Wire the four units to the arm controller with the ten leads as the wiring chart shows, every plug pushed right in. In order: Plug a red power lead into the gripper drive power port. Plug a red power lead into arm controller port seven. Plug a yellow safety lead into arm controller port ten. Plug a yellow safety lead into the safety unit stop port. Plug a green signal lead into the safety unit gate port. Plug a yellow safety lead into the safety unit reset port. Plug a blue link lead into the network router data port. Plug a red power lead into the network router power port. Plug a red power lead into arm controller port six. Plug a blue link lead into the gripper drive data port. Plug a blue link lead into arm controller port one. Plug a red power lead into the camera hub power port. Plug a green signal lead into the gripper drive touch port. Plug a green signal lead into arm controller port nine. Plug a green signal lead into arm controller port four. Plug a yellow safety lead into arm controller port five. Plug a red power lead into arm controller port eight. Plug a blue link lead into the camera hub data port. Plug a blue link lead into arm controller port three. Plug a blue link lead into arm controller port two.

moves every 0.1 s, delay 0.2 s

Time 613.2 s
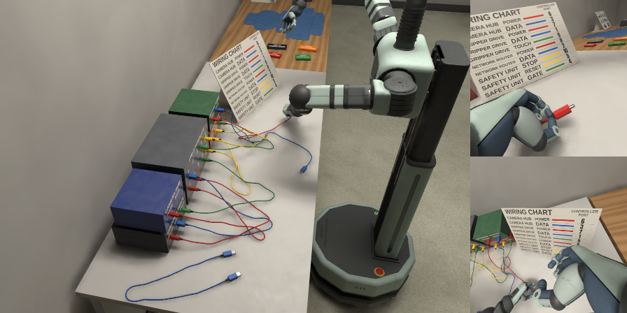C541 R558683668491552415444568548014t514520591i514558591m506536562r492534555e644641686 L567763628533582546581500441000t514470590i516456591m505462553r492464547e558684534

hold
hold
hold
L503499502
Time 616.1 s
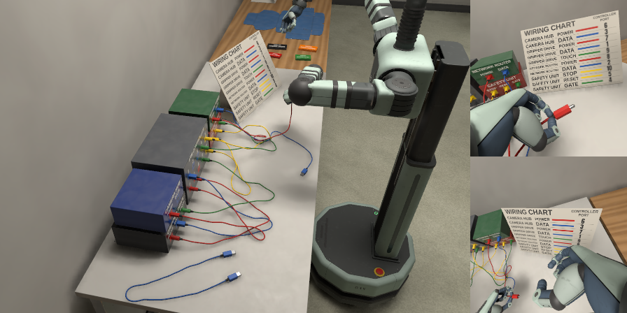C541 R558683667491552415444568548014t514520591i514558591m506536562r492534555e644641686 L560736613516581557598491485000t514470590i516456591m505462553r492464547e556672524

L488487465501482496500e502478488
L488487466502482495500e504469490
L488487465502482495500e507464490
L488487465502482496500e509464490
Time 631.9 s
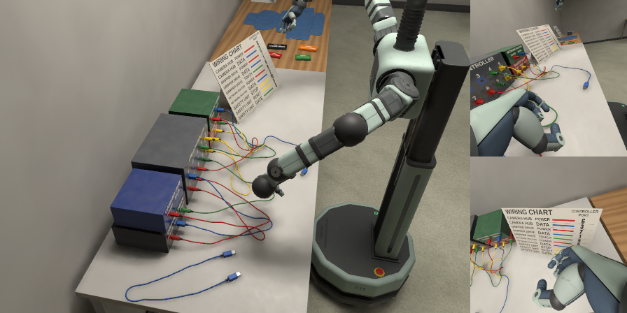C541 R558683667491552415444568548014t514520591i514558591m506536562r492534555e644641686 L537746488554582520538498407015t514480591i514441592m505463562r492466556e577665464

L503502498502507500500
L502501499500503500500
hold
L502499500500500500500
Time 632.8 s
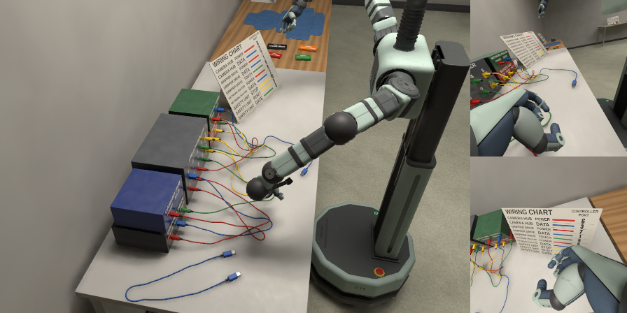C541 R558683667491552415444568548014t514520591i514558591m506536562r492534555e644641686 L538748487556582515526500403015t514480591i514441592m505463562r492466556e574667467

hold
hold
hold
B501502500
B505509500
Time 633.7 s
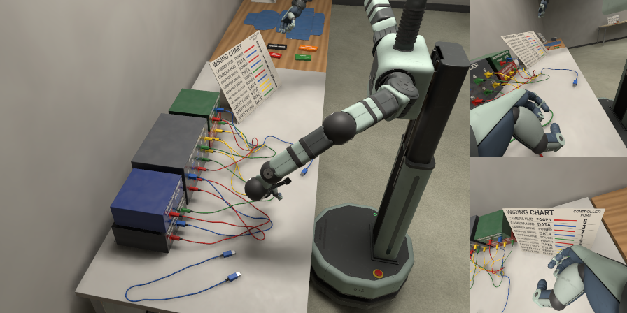C541 R555683664491552415444568547014t514520591i514558591m506536562r492534555e638641679 L534747484555582515526500403015t514480591i514441592m505463562r492466556e568667460

B525552501
B526555500
B527556500
B528557501
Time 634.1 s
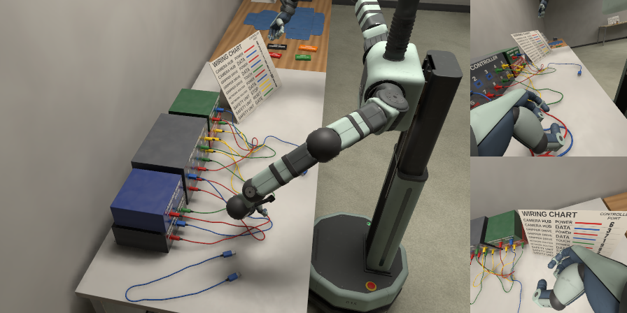C541 R541683646492552415444568548014t514520591i514558591m506536562r492534555e627641665 L521748467556582515526500403015t514480591i514441592m505463562r492466556e557667446

B527555501
B524552500
B522546500
B519539500
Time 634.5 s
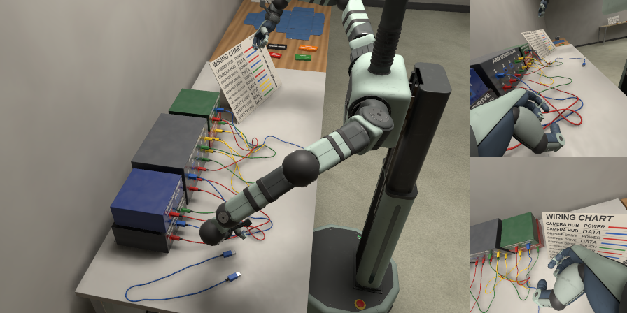C541 R524683624492552415444568548014t514520591i514558591m506536562r492534555e610641643 L504748444556582515526500403015t514480591i514441592m505463562r492466556e540667424

B515531500
B510522500
B505511500
hold
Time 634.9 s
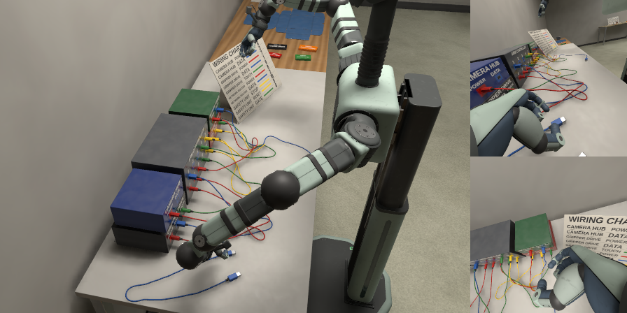C541 R511683608492553415444568548014t514520591i514558591m506536562r492534555e598641627 L492748428556581516526500403015t514480591i514441592m505463562r492466556e528667408

hold
hold
hold
hold
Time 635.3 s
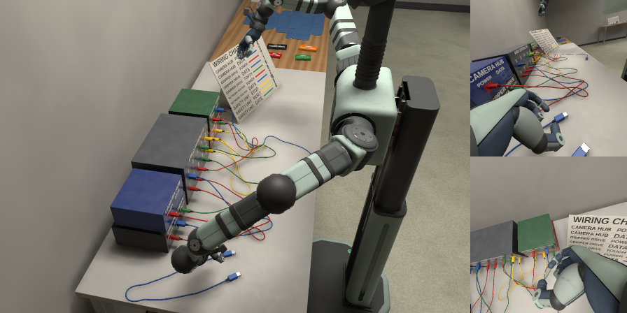C541 R510683606492552415444568547014t514520591i514558591m506536562r492534555e596641625 L490748426556582515526500403015t514480591i514441592m505463562r492466556e526667406

hold
hold
hold
hold
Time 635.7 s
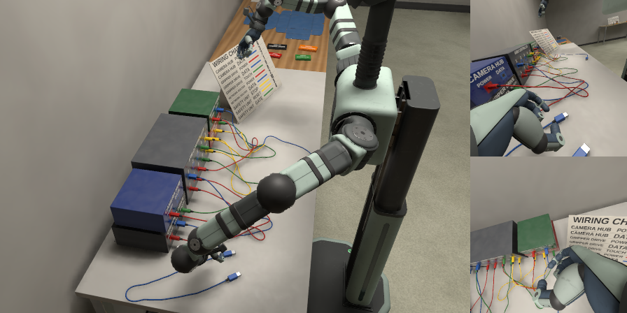C541 R510683606492553415444568548014t514520591i514558591m506536562r492534555e596641625 L490748426556582515526500403015t514480591i514441592m505463562r492466556e526667406

hold
L502502501
L504505503
L505509504
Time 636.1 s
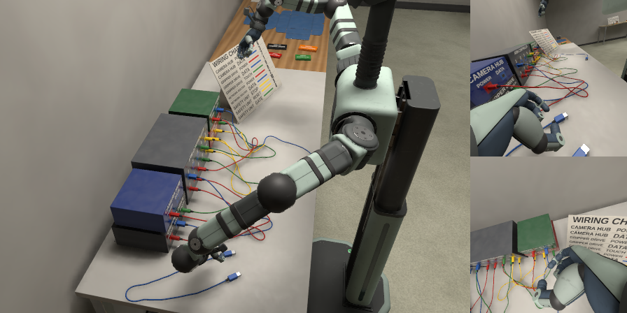C541 R510683606492552415444568548014t514520591i514558591m506536562r492534555e596641625 L490748426556582515526500403015t514480591i514441592m505463562r492466556e526667406

L505511503
L504510502
L503507502
L502504501
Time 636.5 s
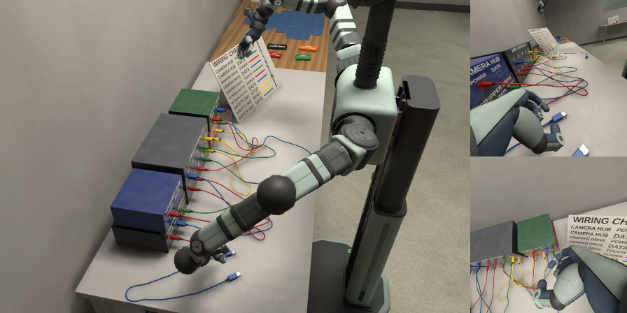C541 R510683606492552415444568548014t514520591i514558591m506536562r492534555e596641625 L492752428556582515526500403015t514480591i514441592m505463562r492466556e526669406

L501501500
hold
hold
hold
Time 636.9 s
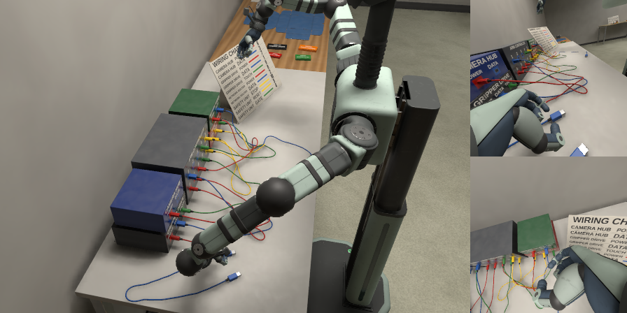C541 R510683606492552415444568548014t514520591i514558591m506536562r492534555e596641625 L492754428556582515526500403015t514480591i514441592m505463562r492466556e526670406

hold
L501499499
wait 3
L500504505499500502500t500499500i500501500
L498511512499500503500t501495498i501505498m500500499r500500499
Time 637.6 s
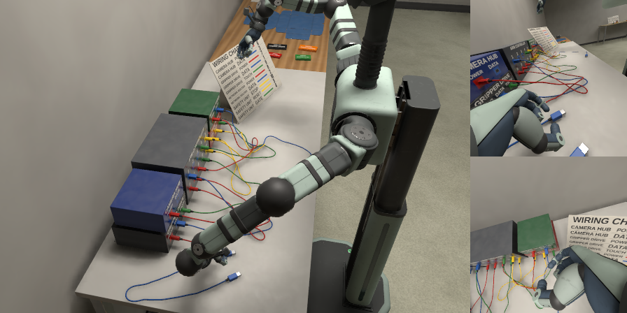C541 R510683606492552415444568548014t514520591i514558591m506536562r492534555e596641625 L492754428556582515526500403015t514480591i514441592m505463562r492466556e526670406

L496517518499500504500t500498500i500501500m499500500r499500500
L495521521498499505500t500495498i500505498m500500499r500500499
L496522517499499505500t500501501i500499501m500500501r500500501
L498521509
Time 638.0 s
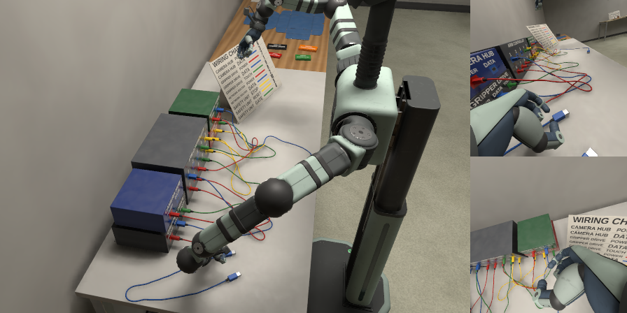C541 R510683606492552415444568548014t514520591i514558591m506536562r492534555e596641625 L490760434552585514526500404011t514477590i515444591m505463562r491466555e524673408

L500518503
L501514501
L502509500500500501500
L501505500
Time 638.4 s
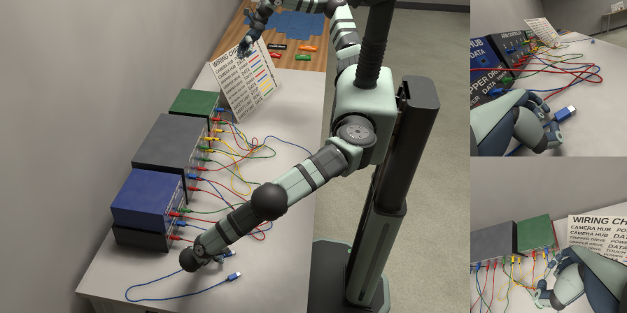C541 R510683606492552415444568548014t514520591i514558591m506536562r492534555e596641625 L489768438549586514527500404011t514477591i515444591m505463563r492466556e523679410

hold
L501500500
hold
hold
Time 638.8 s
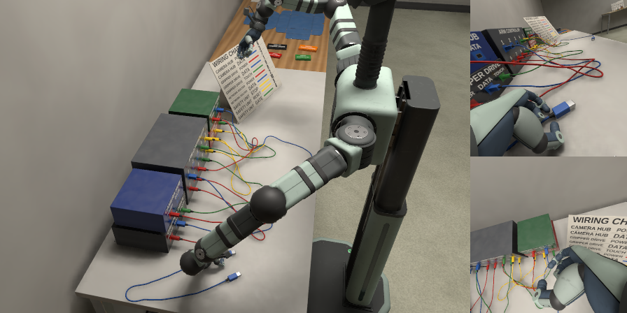C541 R510683606492552415444568548014t514520591i514558591m506536562r492534555e596641625 L489771438548587514527500404012t515478591i515444591m505463563r492466556e523681410

L501500500
L501501500
hold
Li499499500
Lt499501500
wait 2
Li499499501
L501500499t499499500i500501501
Lt500495501i501504501
Lt500495500
L502500499i500505500
Li500505500
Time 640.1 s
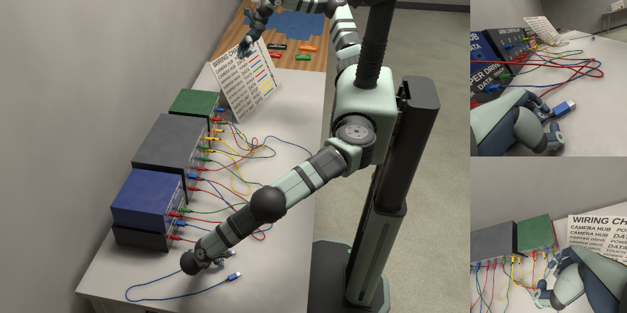C541 R510683606492552415444568548014t514520591i514558591m506536562r492534555e596641625 L488771438548587514527500404011t514477590i515445592m505463563r492466556e522681410

Lt500498500i500505500
Lt500498500i501505500
Lt500498500i501505500
Lt500497500i501505500
